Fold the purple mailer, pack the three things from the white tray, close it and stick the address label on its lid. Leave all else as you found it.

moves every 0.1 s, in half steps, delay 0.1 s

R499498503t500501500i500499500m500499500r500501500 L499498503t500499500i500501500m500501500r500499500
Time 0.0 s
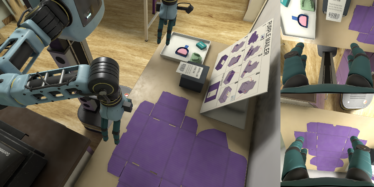C556 R477630315500600500529500596112t519434631i519566631m481566631r481434631e402586319 L524623416500600500471500404111t519566631i519434631m481434631r481566631e516577492

R513526507502496499500t500512500i500488500m500488500r500512500 Lt500488500i500512500m500512500r500488500
R536572515508488498500
R555612520512480498500t500511500i500489500m500489500r500511500 Lt500489500i500511500m500511500r500489500
R567634522514476497500t500511499i500490499m500490499r500510499 L499500503t500489500i500511500m500511500r500489500
R568640524516476496500t500511500i500490500m500490500r500510500 Lt500489500i500511500m500511500r500489500
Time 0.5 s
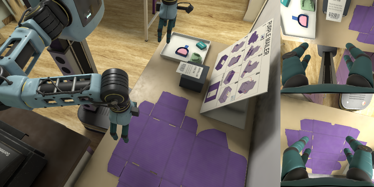C556 R485645317500600506521494598087t519449631i519552632m481552632r481448632e408586318 L524623416500600500471500404088t519552631i519447631m481447631r481553631e515577492

R566638525515476494500t500511500i500489500m500489500r500511500 Lt500489500i500511500m500511500r500489500
R553612521510482494500t500512500i500489500m500489500r500511500e578504505 Lt500489500i500511500m500511500r500489500
R536574515507488496500t500512500i500489500m500489500r500511500e555502504 Lt500489500i500511500m500511500r500489500
R518538508t500512500i500489500m500489500r500511500 Lt500489500i500511500m500511500r500489500
R507516505501496497500t500512500i500489500m500489500r500511500 Lt500488500i500511500m500511500r500489500
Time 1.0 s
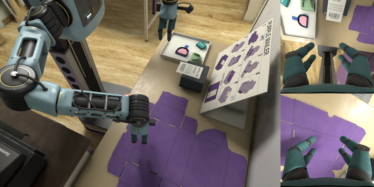C556 R495665320500599514509486599053t519467631i519537631m481537631r481463631e422586318 L524623416500600500471500404054t519534631i519463632m481463632r481537632e515577492

Rt500512500i500488500m500488500r500512500 Lt500488500i500512500m500512500r500488500
Rt500511500i500488500m500488500r500512500 Lt500487500i500512500m500512500r500488500
Rt500506500i500488500m500488500r500512500 Lt500494499i500512499m500512499r500488499
Rt500504500i500494500m500494500r500506500 Lt500495499i500506499m500506499r500494499
Ri500497499m500497499r500503499 Li500502499m500502499r500498499
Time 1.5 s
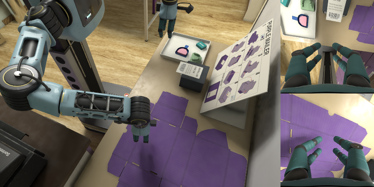C556 R495666320501599514508486599024t519481631i519521632m481521632r481479632e422586318 L524623416500600500471500404024t519520631i519479631m481479631r481521631e515577492

Rt500505499i500494498m500494498r500506498 Lt500494499i500507498m500507498r500493498
R497496504t500501500i500497500m500497500r500503500 L496498505t500501500i500501500m500501500r500499500
R496496505 Lt500495499i500509498m500509498r500491498
Lt500501501i500499501m500499501r500501501
R497496504t500499500 Lt500496499i500506499m500506499r500494499
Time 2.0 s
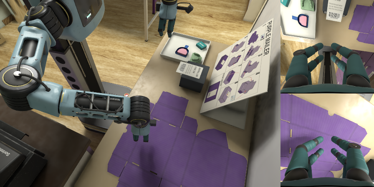C556 R495666321501599514508486599019t519483631i519518631m481518631r481482631e422586318 L524623417500600500471500404014t519515630i519485630m481485630r481516630e516577492

Lt500503501i500497501m500497501r500503501
Li500498501m500498501r500502501
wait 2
L493502499497498504500
L478510489493494508500e500502500
L458520473486488519500e501504493
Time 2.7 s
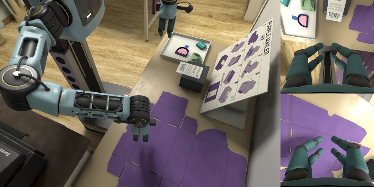C556 R495665321501599514508486599019t519482631i519518631m481518631r481482631e422586318 L523623416499600500472499404019t519518631i519483631m481483631r481518631e516577492

L434528455479480532500e500504496
L408532437473470547500e501510493
L386528422470456562500e500510488
L370522410470440578500e500512488
L364508399473422595500e501518490
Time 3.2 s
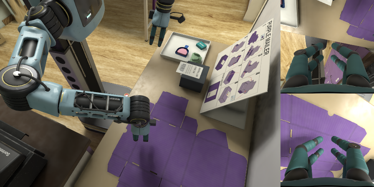C556 R495665321501599514508486599019t519482631i519518631m481518631r481482631e422586318 L507629404473595482493480402019t519518631i519482631m481482631r481518631e516578491

L374496392481402609500e501518490
L399484384490384622500e502520495
L441486382505368632500e500520488
L492496383518354639500e500524488
L548512393522346639500e500526488
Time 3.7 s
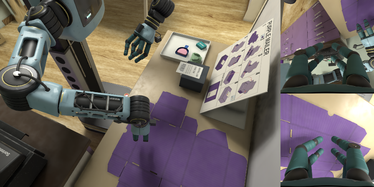C556 R495665321501599514508486599019t519482631i519518631m481518631r481482631e422586318 L485627380442555440571499430019t519518631i519482631m481482631r481518631e516581488

L598532413524340629500
L636566448529338614500
Re504502500 L650610494542338600500e500536496
L640648546554344589500e501534493
L611662589567360570500e499538494
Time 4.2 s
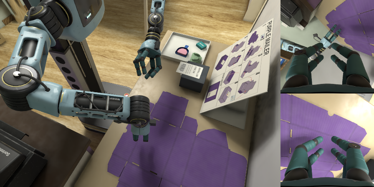C556 R495665321501599514508486599019t519482631i519518631m481518631r481482631e422587318 L507637366494539408565571526019t519518631i519482631m481482631r481518631e516587487

L568644611576388550500e499536498
L520610619582422537500e497542495
L477580618585456530500e497538499
L445556615583484534500e496538497
L427536607575502536500e495536496
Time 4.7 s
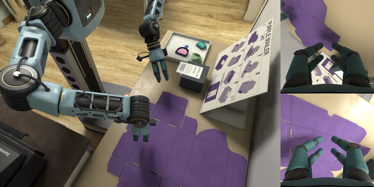C556 R495665321501599514508486599019t519482631i519518631m481518631r481482631e422587318 L518662387525582448507552585019t519518631i519482631m481482631r481518631e515595488

L422520594564512537500e495530496
L429506578552516535500e496524497
L442500560539516529500e496520497
L461496540524512519500
hold
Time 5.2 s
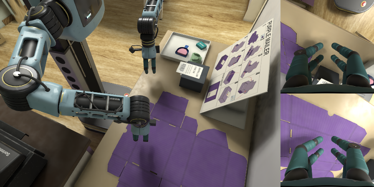C556 R495665321501599514508486599019t519482631i519518631m481518631r481482631e422587318 L504666404503598482506517598019t519518631i519482631m481482631r481518631e515599488

hold
hold
L497500504501500502500
hold
hold
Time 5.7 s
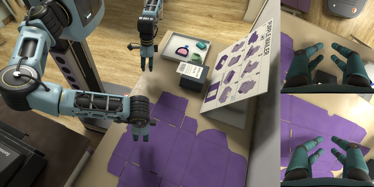C556 R495665321501599514508486599019t519482631i519518631m481518631r481482631e422586318 L502666406499599486508514599019t519518631i519482631m481482631r481518631e515600488

B503500495
B509498482
B517496465
L503500496 B525495451
B530494440
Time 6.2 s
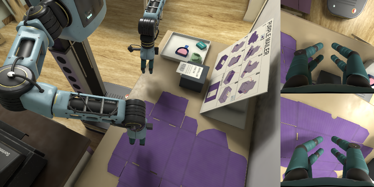C556 R490665313502599513515487598019t519482631i519518631m481518631r481482631e416587314 L503666397498599486515514598019t519518631i519482631m481482631r481518631e524600475

B533493435
B533492435
B530493440
B524495450
B517497465
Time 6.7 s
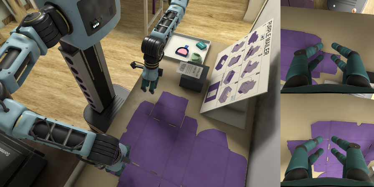C556 R471666289505599513537486592019t519482631i519518631m481518631r481482631e399587309 L504666367495599487537514592019t519518631i519482631m481482631r481518631e542600440

B509498482
L499498507
hold
hold
hold
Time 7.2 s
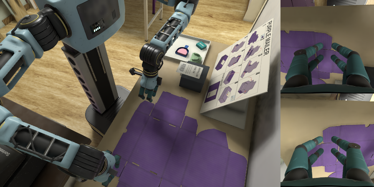C556 R466665285506599512542486590019t519482631i519518631m481518631r481482631e397586308 L503666362494599487542514590019t519518631i519482631m481482631r481518631e544600435

hold
hold
hold
R499502503 L499502503
R501524502 L499524503
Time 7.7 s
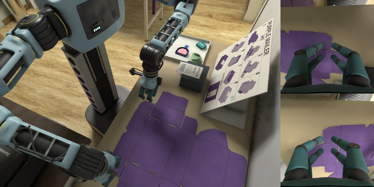C556 R467666285506599512542486590019t519482631i519518631m481518631r481482631e397587308 L503666362494599487542514590019t519518631i519482631m481482631r481518631e543600435

R500550500 L501550502
R501566502 L501566502
R500566500 L501566502
R499552503 L500550504
R499534503 L500534504
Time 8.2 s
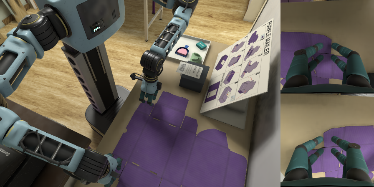C556 R467676285505599513542486590019t519482631i519518631m481518631r481482631e401589307 L503676362494599488542514590019t519518631i519482631m481482631r481518631e542605435

R497520504 L500520504
R499512503 L499514503
L499508503
R499506503
Rr500499500
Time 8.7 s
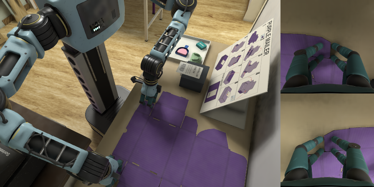C556 R467679285506599512542487590019t519482631i519518631m481518631r481483631e402590307 L503679362494599487542514590019t518517631i519482631m481482631r481517631e541607435

Rt500499500
hold
Lr500502501
R500502509 L496504497
R503498517t500498501r500498501 L492498490t500502501
R505496522 L490496485r500502501
R505496522 L489498483
R506494519 L490494487
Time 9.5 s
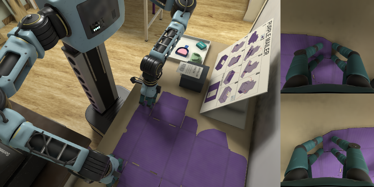C556 R467679286506599512542487590021t519481631i519518631m481518631r481481631e401590307 L502679361494599488542513590020t518519631i519482631m481482631r481519631e540607433

R503488514 L494490494
R494486522502502499500t500501500 L492488507498502501500t500498500
R479490537502504499500t500502500r500502500 L487490526498504501500t500498499r500498499
R463492557500506500500 L478492547498508501500t500497499e516490521
R450496576500508500500t500504499r500504499 L470496562500508500500t500496499r500497499
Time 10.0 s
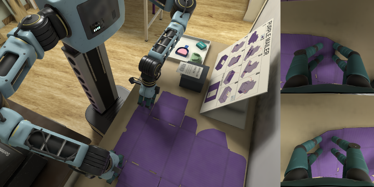C556 R466678290506599512543486589022t519479632i519518631m481518631r481479632e396590308 L500678361494599488543514589022t518521632i519482631m481482631r481521632e541606434

R445496583500510500500 L467498569500510500500t500496499r500496499
R446498580502510499500t500505499r500505498 L468498566500508500500
R459492566t500505499r500505498 L474490551498508501500t500495499r500496499
R476478543505504497500t500505498r500505498 L483478530497504502500r500495499
R493464529511502496500t500506498r500506498 L489462509491502505500t500495498
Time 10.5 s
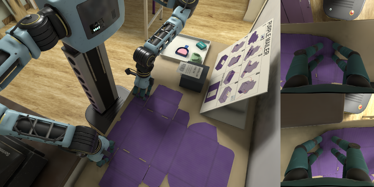C556 R456677304507599511548487587022t519480632i519518631m481518631r481480632e384590313 L495677373493599488548514587021t518520632i519482631m481482631r481520632e545605439

R505450525517500493500 L489450492484500509500t500494498
R514444529521500488500r500506498 L485444481479500512500r500494498
R519444538524500486500t500507498r500507498 L478444469474500515500t500493498r500493498
R524454546528500484500 L473452460473500517500t500492498
R527466553530500483500t500508498r500508498 L470462450473500517500r500492498
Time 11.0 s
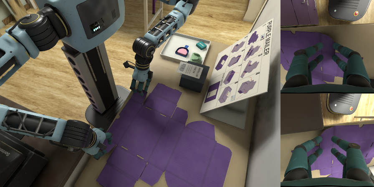C556 R458666309513597522547475584021t519480631i519518631m481518631r481480631e380590315 L492667371488596477547526584022t518520631i519482631m481482631r481520631e547603443

R529480557530500483500 L467478445473500517500t501492498
R530494559530500483500 L466492443472500516500
R530506554528500484500t500499501r500499501 L467506445472500516500
R527514553528500484500t500497502r500496502 L467514450472500516500t500503502r500504502e489530497
R525526550526500485500t500495502r500495502 L470526455472500516500t500505502r500506502
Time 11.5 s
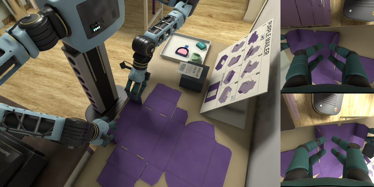C556 R464663320522589540543454578012t518489629i519518631m481518631r481489629e381590314 L486663360478589460544546577011t519510628i519482631m481482631r481510628e545607441

R524538546526502485500t500493503r500493503 L474538462472500516500t500507503r500507503
R519550538523502487500t500492503r500492503 L480548468476500514500t500508503r500508503
R513556527516500491500t500491503r500491503e531504483 L485558476t500509503r500510503
R510528517502500499500t500494501r500496501 L490528485498500501500t500505501r500506501
R504472507481500511500 L496474497517500490500t500504500r500502500
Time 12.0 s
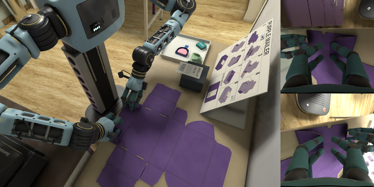C556 R468671328529580553539439569020t518482632i519518631m481518631r481482632e386591312 L482671352470580448539560570019t519518631i519482631m481482631r481518631e542615441

R507426492466500517500t500497500r500500499 L513428502530500481500
R518406474457500522500t501499500 L533408502539500476500t499501500r500499500
R541422445459500521500t500502500 L566422495538500479500t500498500
R564458414467500518500t500503499 L606454489531500483500r500499500
R582492388474502515500e612470467 L637488488525500488500
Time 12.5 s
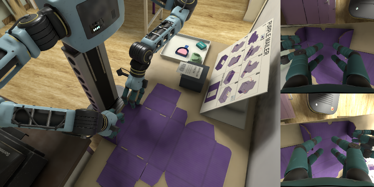C556 R472659323519592534545461581022t519480632i519518631m481518631r481482631e390587310 L488659351481592465545540580021t519520631i519482631m481482631r481519631e542602433

R586516374479502512500 L653512495521500488500t500499500e512480514
R582530367481500511500 L658528504519500489500e511488517
R576538364480500509500 L655536512517500489500
R573544363480500509500 L653542516517500489500
R572546366482500508500 L653544516517500489500
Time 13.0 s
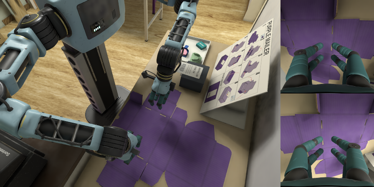C556 R488663297511597521548477585020t519482631i519518631m481518631r481482631e415585306 L519663351488597479548524584020t519518631i519482631m481482631r481518631e544600436

R564550389483500507500 L629550513516500491500
R544556427 L590556509
R525554463491500500500 L549552505506498494500
R509544483 L520540503
R503528494 L506526503
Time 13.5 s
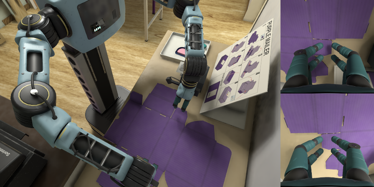C556 R498673279506599514548485586020t519482631i519518631m481518631r481482631e433592309 L540673352492599488548515586020t519518631i519482631m481482631r481518631e542604434

hold
L502506503
hold
hold
hold
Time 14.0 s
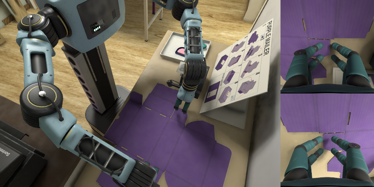C556 R499676278507599512548486586020t519482631i519518631m481518631r481482631e434594309 L540676352493599488548514586020t519518631i519482631m481482631r481518631e542605434

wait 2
R500508504 L497508499
R500516504 L495516496
R503518510 L491518491
R505512513 L489512488
R507504517 L490506487
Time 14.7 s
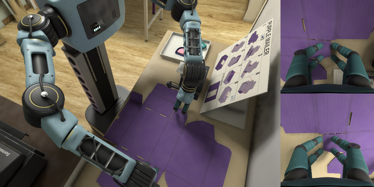C556 R499678278507599512548486586020t519482631i519518631m481518631r481482631e435595310 L540678351493599488548514586020t519518631i519482631m481482631r481518631e540606432

R507500517 L491500489
R505492513 L493494492
R503486510t500501500r500501500 L495488496
R502474508502500499500 L496476497497500502500t500498499
R503462510505500497500e498482497 L495462496493500504500r500497499e510482506
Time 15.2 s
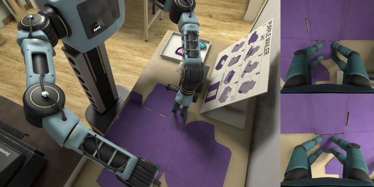C556 R500678280507599512548486586022t519480631i519518631m481518631r481480631e434594310 L538678349493599488548514586022t519520632i519482631m481482631r481520632e539606431

R506450515512500493500t500504500r500503500e496480497 L493450492488500507500
R511442524519500489500r500504500 L489442483481500511500t500495499r500495499
R516442532523500487500t500505499r500505499 L483442473477500513500
R522446543526500485500t500507499r500506499 L478446464474500515500t500494498r500494498
R525458550528500484500t500508498r500508498 L471458456472500516500t500493498r500493498
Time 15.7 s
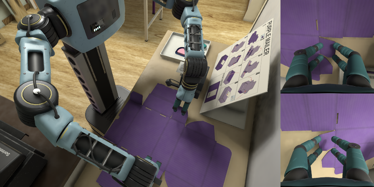C556 R502668283512597521547476585024t519478632i519518631m481518631r481478632e432590309 L537668346488597478547524585023t519522632i519482631m481482631r481522632e542602434

R529470557528500484500r500508498 L468470451472500516500t500493498r500493498
R531488560528498484500t500508498r500507498 L468488447472500516500t500497499i500501500m500501500r500496499
R531502560528500484500t500504499 L467500445473500517500t500498500i500506498m500506498r500495499
R529512557528500484500t500499500 L468512447473500517500t500499500i500508497m500508497r500495499
R527522553528500484500t500497501r500497501 L470522450472500516500t500502501i500505498m500505498r500499500
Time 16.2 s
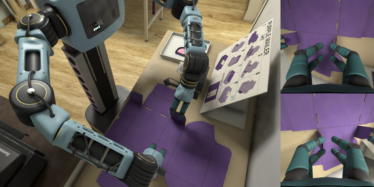C556 R508662294521590538544457579013t518489629i519518631m481518631r481489629e431593309 L531662336479590462544544579012t519514629i519485630m481485630r481513629e541606433

R524532548528500484500t500495502r500495502 L473530456472500516500t500504501i500496501m500496501r500506502
R522544543526500485500t500494502r500493502 L478540464473500513500
R517554534519500489500t500492503r500492503 L482550471481500511500t500503501i500494502
R511550524t500492502r500492502e526530513 L487548480m500497501
R505504513492500502500t500496501r500494502 L492508490505500497500
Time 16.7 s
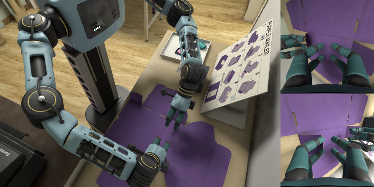C556 R513670302529580552539440570018t519483631i519518631m481518631r481484631e435601311 L526670327470580448539560570018t519517631i519483631m481483631r481517631e536614431

R497450506475500512500r500498500 L497458504520500487500e499452469
R483416511459500521500t500501500 L501418511534498479500
R466414521451502527500r500501500 L503404521541498475500
R438446546448500529500r500501500 L505422543549500473500
R413482569446500530500 L506448565554500470500
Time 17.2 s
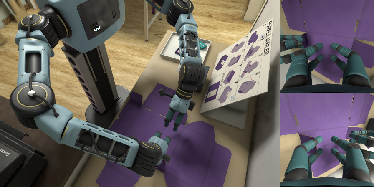C556 R510661304519592534545461580020t519482631i519518631m481518631r481481631e428586308 L526661328479590462544543579019t519518631i519482631m481482631r481518631e536602424

R398510584448500529500e452442497 L508480576558500468500
R397520587451500527500 L507502574554500470500
R422518569465500519500 L504510557542500477500
R451512543478500514500 L503510537528500484500
R476506523 L502506520
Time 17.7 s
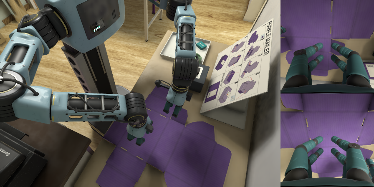C556 R492662318503600502549497587020t519482631i519518631m481518631r481481631e420578307 L527658341497600495549505587019t519518631i519482631m481482631r481518631e532595419

hold
hold
hold
hold
hold
R500522484 L530510525491500505500
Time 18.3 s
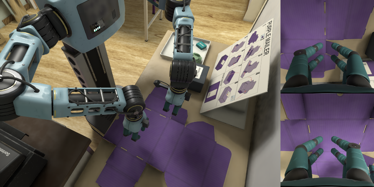C556 R490663320500600500549500587020t519482631i519518631m481518631r481481631e421578307 L528659342500600500549500587019t519518631i519482631m481482631r481518631e531595419

R500546468e503536496 L557524544483500510500e560514572
R500560468 L569538553479500512500e566522582
R501562481 L561548548481500511500e551526570
R499558494 L538554531
R497554499 L519552517
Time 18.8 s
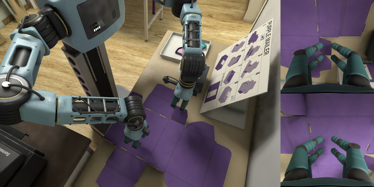C556 R490672315499600500549500587020t519482631i519518631m481518631r481481631e422584307 L538665349494599489549512587019t519518631i519482631m481482631r481518631e542599432

R498540501 L505538509
R498528501
L500508504
hold
hold
